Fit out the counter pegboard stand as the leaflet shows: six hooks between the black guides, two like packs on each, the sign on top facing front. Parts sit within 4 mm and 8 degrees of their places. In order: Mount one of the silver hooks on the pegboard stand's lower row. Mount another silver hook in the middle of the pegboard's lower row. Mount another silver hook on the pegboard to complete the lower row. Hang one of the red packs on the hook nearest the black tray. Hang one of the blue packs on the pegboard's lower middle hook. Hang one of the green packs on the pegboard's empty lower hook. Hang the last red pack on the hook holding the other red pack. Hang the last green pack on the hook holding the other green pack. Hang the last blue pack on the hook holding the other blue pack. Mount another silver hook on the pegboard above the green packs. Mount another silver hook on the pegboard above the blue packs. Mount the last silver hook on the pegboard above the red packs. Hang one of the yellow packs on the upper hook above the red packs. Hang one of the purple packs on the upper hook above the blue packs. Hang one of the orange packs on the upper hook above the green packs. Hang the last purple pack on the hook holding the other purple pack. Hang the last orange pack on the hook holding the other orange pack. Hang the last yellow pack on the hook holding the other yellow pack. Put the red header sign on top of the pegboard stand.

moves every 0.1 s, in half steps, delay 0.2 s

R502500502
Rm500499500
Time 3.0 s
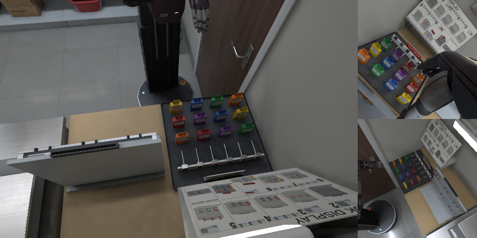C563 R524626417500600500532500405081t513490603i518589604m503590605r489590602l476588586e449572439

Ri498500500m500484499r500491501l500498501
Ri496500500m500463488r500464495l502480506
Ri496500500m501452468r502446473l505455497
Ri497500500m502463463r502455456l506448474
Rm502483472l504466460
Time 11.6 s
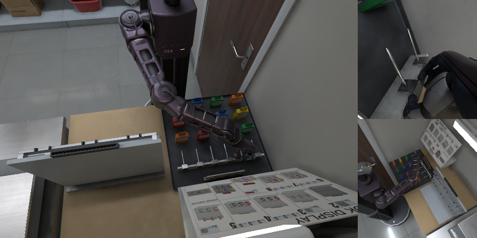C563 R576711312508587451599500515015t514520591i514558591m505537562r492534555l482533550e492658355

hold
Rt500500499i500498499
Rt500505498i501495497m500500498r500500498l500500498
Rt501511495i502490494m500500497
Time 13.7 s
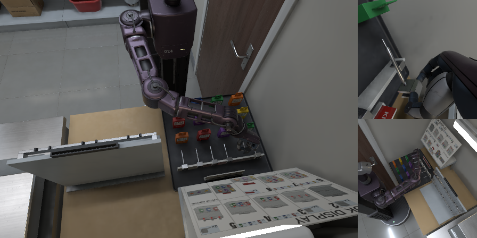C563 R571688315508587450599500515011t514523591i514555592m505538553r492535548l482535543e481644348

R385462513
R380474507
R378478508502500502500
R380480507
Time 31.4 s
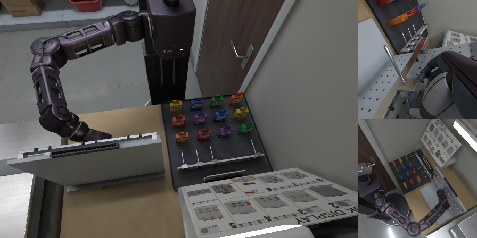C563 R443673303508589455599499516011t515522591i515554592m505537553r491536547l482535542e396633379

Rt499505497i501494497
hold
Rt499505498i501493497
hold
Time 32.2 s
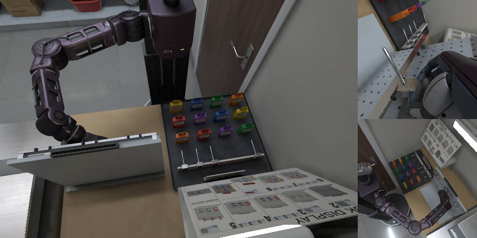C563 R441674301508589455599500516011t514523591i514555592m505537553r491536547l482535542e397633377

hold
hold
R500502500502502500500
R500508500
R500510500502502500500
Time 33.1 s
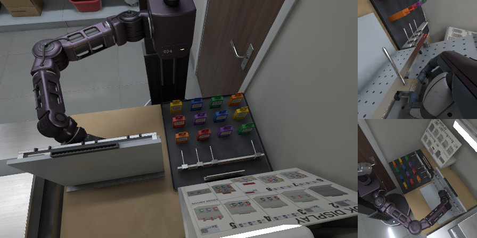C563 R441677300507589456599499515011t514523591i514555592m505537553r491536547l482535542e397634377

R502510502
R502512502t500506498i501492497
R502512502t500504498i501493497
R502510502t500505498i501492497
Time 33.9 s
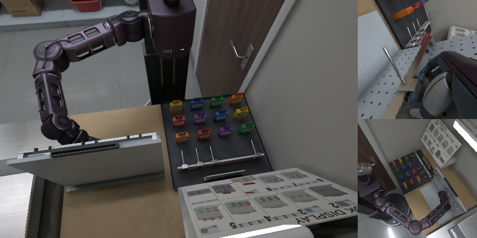C563 R441681300507589455599499515011t514523591i515555592m505537553r491536547l482535542e397635377

Rt500506497i501492496
Rt500503499i501496498
R502498502t501500500i501500500
Rt500498500i500502500
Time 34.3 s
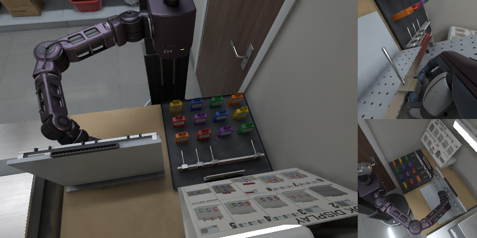C563 R441681300508590456599499515011t514523591i515555592m505537553r491536547l482535542e398635377

Rt499495501i499504500
R502498502t499494500i499506500m500499502r500500501l500500501
Rt499495500i499506500m500500505r500500503l500499502
Rt500497499i500503500m500499506r500499503l501498505
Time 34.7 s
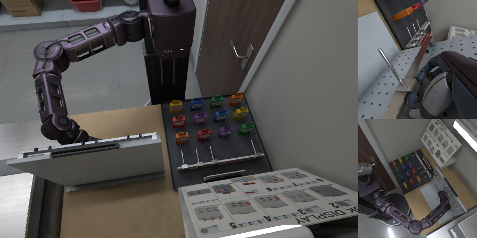C563 R441681300508590456599499515017t514518591i514559592m505537553r491536547l482535542e398635377

Rt500500499m500499506r500498506l500498504
Rt500502500i500499500m500500505r500499503l501498505
Rr500500503l501499505
Rr500500502l501500504
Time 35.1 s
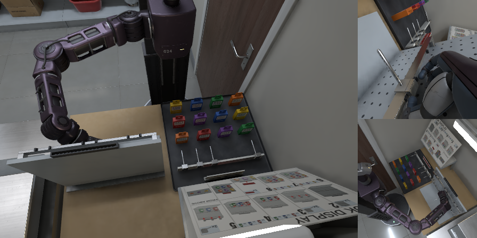C563 R441681301508590456599499515020t513516590i514562592m505536561r491534552l482533547e398635377

Rl500501504
R502498500l500501504
R502496502500500500500t500498500i499502500r500499501
R501482508
R499466520l499501500
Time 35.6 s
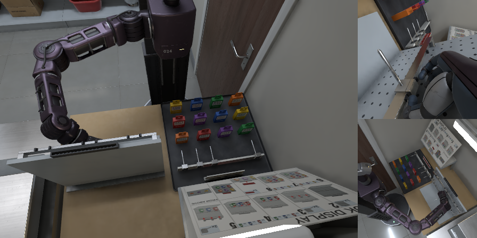C563 R441680301508589456599499515019t513518591i514561592m505537562r491534555l483533553e397635377

R496456541
R498458557l500501498
R521468560498500500500
R552480551
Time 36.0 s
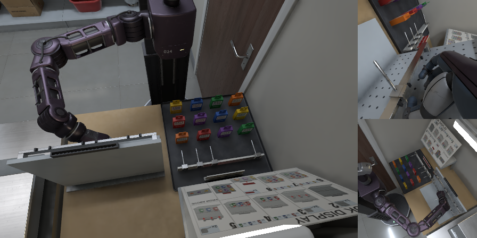C563 R441673307508589456599499515021t513516591i513563592m505537562r491534555l482533552e393634383

R586490538l500499499
R607496529500498500500e513484480
R619500523498498500500
R619498523
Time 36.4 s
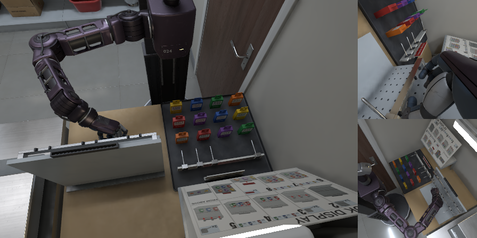C563 R455671315507589455599499515022t513516591i513563592m505537562r491534555l482533551e393633384

R619498525
R617498525498500498500
R617500525e551472446
R619500525498498498500e562466442
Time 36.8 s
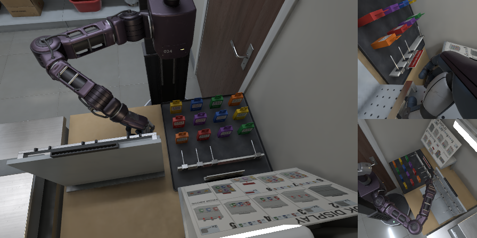C563 R475670319507589454599500515022t513516591i513563592m505537562r491534555l482533551e398630377

R619500525
R619502523
R617506513498500498500
R618512503
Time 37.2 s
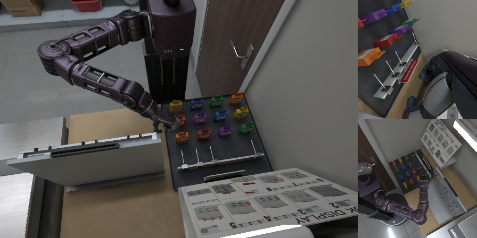C563 R501671324508588453599500516022t513516591i513563592m505537562r491534555l482533551e414623362

R616520491496500501500e606494448
R616524481e608502454
R614530475e610510462
R607534474498500498500e605524469
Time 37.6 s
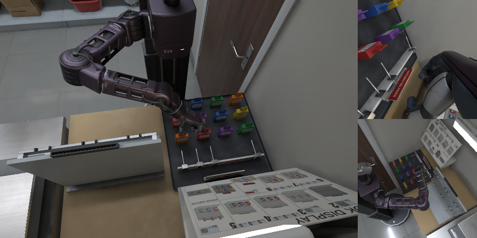C563 R524674322508587452599500516022t513516591i513563592m505537562r491534555l482533551e435621352

R589554473e592538477
R568576470e572552483
R540594470
R518596473
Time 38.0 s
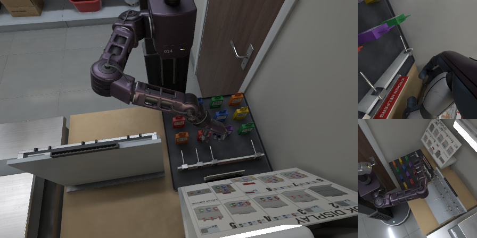C563 R542684317508587452599500516022t513516591i513563592m505537562r491534555l482533551e454628346

R503580479
R498556486
R499528494
R500510500498500500500
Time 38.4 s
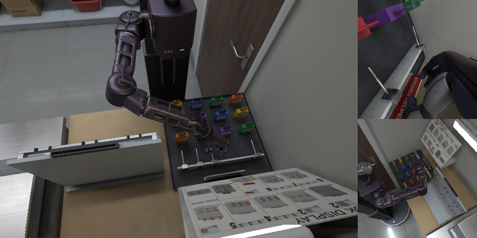C563 R545699313508587451599500516022t513516591i513563592m505537562r491534555l482533551e458637345

hold
hold
hold
hold
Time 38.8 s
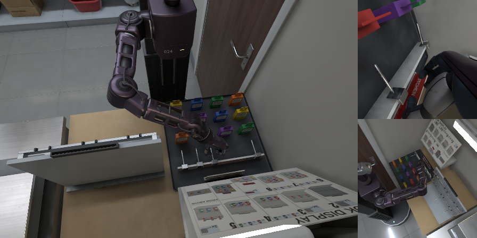C563 R545702312508587451599500516022t513516591i513563592m505537562r491534555l482533551e459640345

R503514490
R503530479
R505538477
R503534481
R504526487
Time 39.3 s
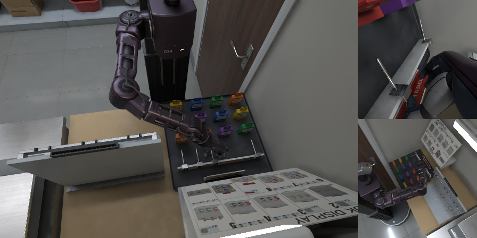C563 R545707309508587451599500516022t513516591i513563592m505537562r491534555l482533551e461643345

R503520490
R503512493
R502504498
hold
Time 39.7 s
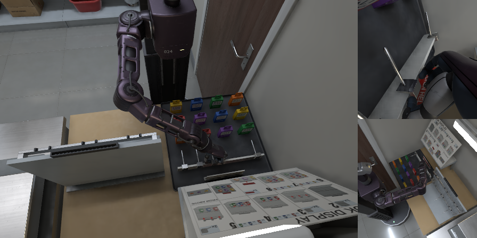C563 R545711306508587451599500516022t513516591i513563592m505537562r491534555l482533551e463646346

Rt501505500i501495500
hold
hold
Ri500495500
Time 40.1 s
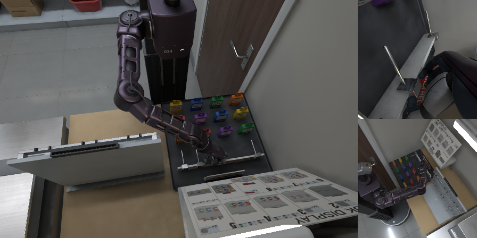C563 R545711306508587451599500516017t514519591i514560592m505537562r491534555l482533551e463646346

Rt500502500i500495500
hold
Rt500503500
Rt500501499i500497499l501500499
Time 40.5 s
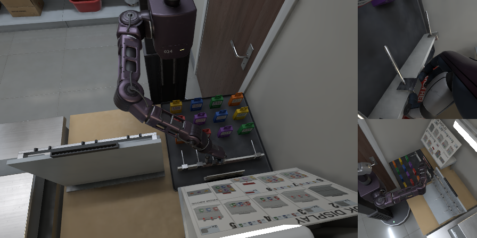C563 R545711306508587451599500516013t514521591i514556592m505537562r491534555l482533551e463646346

Rt501506497i502493497m500500498r500500498l501500498
Rt501510495i502488494m500500497
Rt501511496r500500497l501500498
Rt501512496i502487495m500500497l501500498
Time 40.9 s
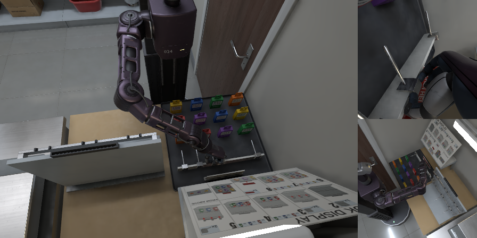C563 R545711306508587451599500516011t514522590i515555591m505537561r491533554l482533549e463646346

Rt501511496i502488495m500500497r500500498
Rt501512495i502487494r500500498l500500498
Rm500500497r500500498l500500498
Rr500500498
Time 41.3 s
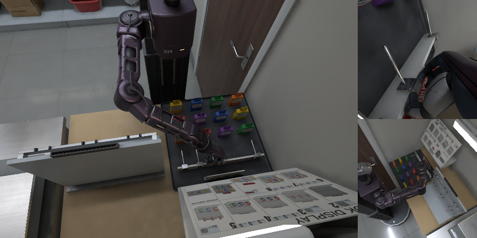C563 R545711306508587451599500516011t514522591i515555591m505537557r492533552l483533547e463646346

R500494502m500500498r500500498l500500498e500488500
R500484502m500500498r500501498
R502466502t501510496i502489495l500501498
R503452504t500506498i501492497m500501498r500501498
R499436506t500505498i501494498
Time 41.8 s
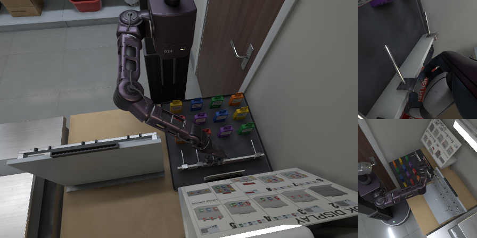C563 R545708306508587451599500516011t514522591i514555592m506537554r492534549l482533544e463643345

R492424513r500501499l500501499
R477414522
R460408532e445430508
R441414537502500502500t500506497i501492496r500501499
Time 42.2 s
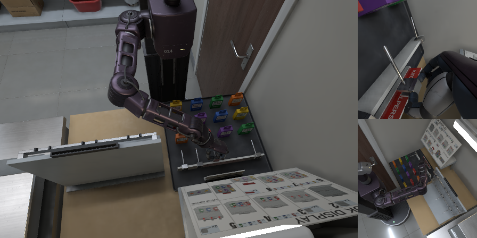C563 R543694308508587451599500516011t514522591i514555592m505538553r492535547l482534543e458635345

R421430538504500501500t501507497i502491496
R404444534t501509496i502490495
R395456529t501510496i502489495
R391462526504500501500t501511495i502487493
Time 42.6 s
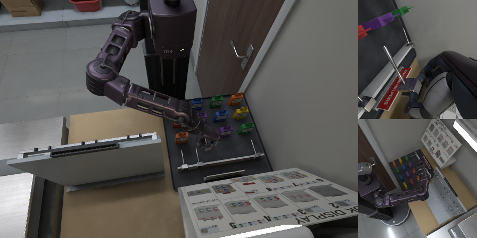C563 R529680315508587452599500516011t514522591i515555592m505538553r492536547l482535543e441624349

R390468522t501512495e396490548
R389474512504500501500e399498553
R387482502e403510557
R385490490e415524555
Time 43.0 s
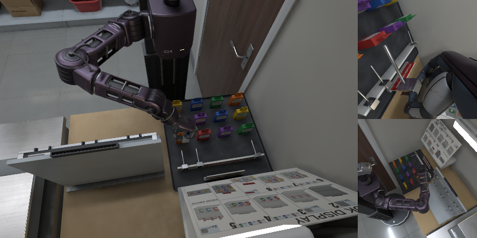C563 R509674318508588453599500516011t515522591i514554592m505538553r492536547l482535543e425622355

R384496483504500501500e421532556
R392504469e442532545
R404506453e464526530
R428510448e482518515
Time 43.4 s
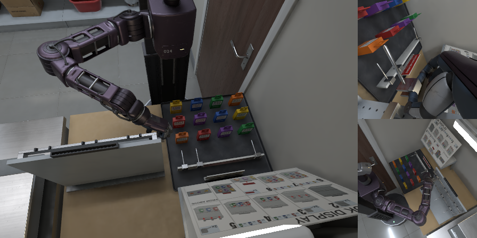C563 R487672316508589454599499516011t515522591i514554592m505538553r492536547l482535543e408626366

R453510454t500508496i502490495
R478508471t500507497i502492496
R492502487t499505498i501494497r499501500l500501500
hold
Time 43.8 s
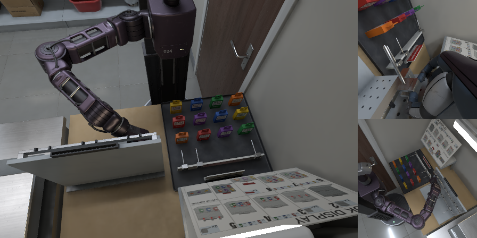C563 R473674307508589455599499516011t515522591i515554592m505538553r492536547l482535543e404630370

hold
Rt500504498i501493497
hold
R502500500
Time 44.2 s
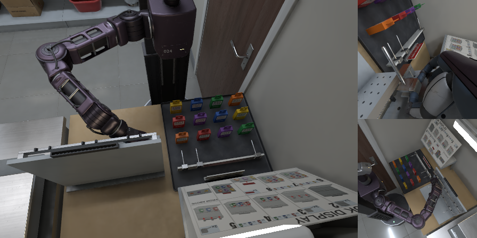C563 R473674306508589455599500516011t514523591i514555592m505538553r491536547l481536543e404630369

R500504500
R500508498502502500500
R500510498
R502512500
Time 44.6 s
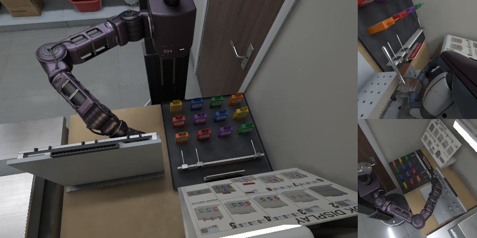C563 R472675305507589455599500515011t514522591i514555592m505538553r491536547l481536543e404631369

R502512502t501506497i502492496
R502514502t501507497i502491496
R502512502t501508497i502490496
R502512502
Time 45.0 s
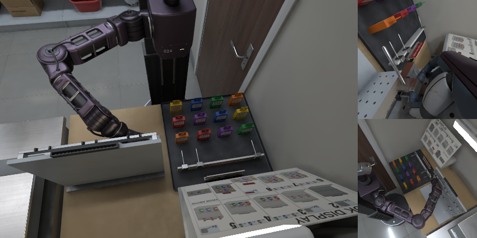C563 R472677305507589455599499515011t514523591i515555592m505538553r491536547l481536543e404631369

R502512502500500502500
R502512502
R502508502
hold
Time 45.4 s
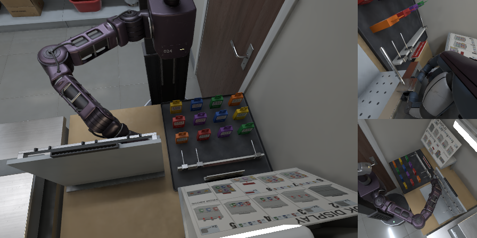C563 R472680305507589455599500515011t514522591i515554592m505538553r491536547l481536543e405633369

hold
hold
Rt500504499i500495498
Rt500500499i500499500
Rt500498500i500502500
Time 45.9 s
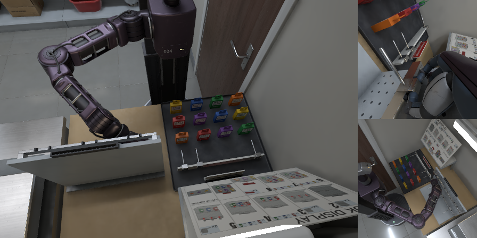C563 R472680305507589455599500515011t514522591i515554592m505538553r491536547l481536543e405633369

Rt499495501i500504500
Rt499494500i499507499m500499502r500500501l500500501
Rm500500505r501497503l501498504
Rt500499499i499503499m500500506r500499504l500498504
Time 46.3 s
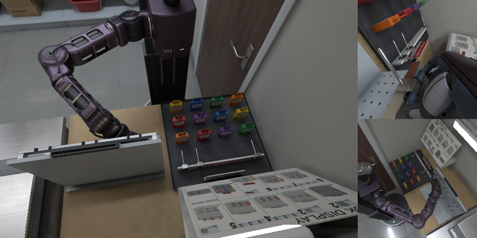C563 R472680305507589455599500515018t514518592i515558592m505538553r491536547l481536543e405633369

Rm500500505r500498506l501498507
R502500500m500500504
Rt500501500m500499504r500499504l500499505
Rl500500505
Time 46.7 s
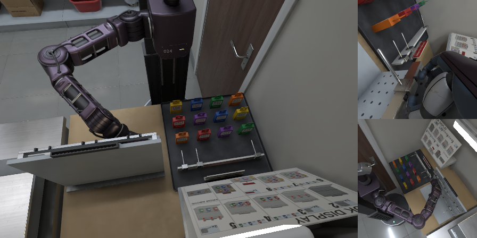C563 R472680305507589455599500515020t514517591i514561591m505537559r491534553l482533549e404633369

hold
hold
R501484508
R501468518
R497458535500500500500l500501500
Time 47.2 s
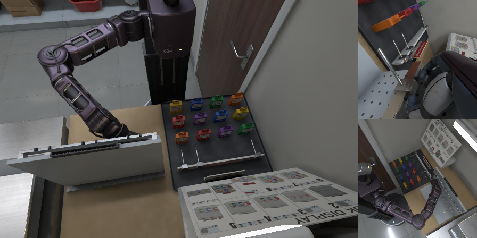C563 R472680306507589455599500515019t514517591i514561591m505536562r491534555l483532553e404633369

R498458553498500500500l500501498
R513466559496500499500
R537476557494500499500e490484516
R567488547494500499500l500500499e509482493
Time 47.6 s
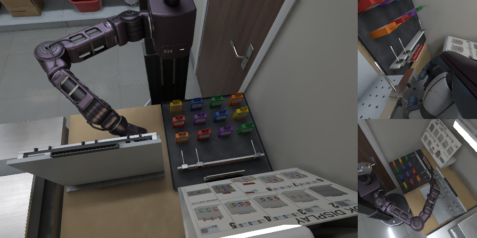C563 R472673313507589454599500515019t514518591i514561591m505536562r491534555l482534553e400631374

R590496537492500499500e530476471
R600500532492498499500e543476459
R593502527494498499500e545476459
R574500522496498499500l500499499
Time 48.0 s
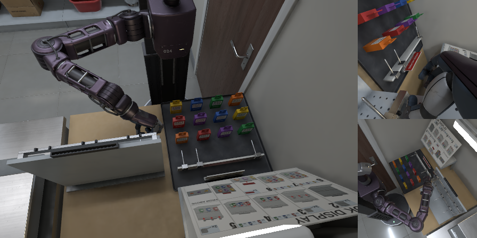C563 R485670321507586450599500515019t514518591i514561591m505536562r491533555l482534551e404626370

R551500517496500499500
R528500510498500498500
hold
Rl501500500
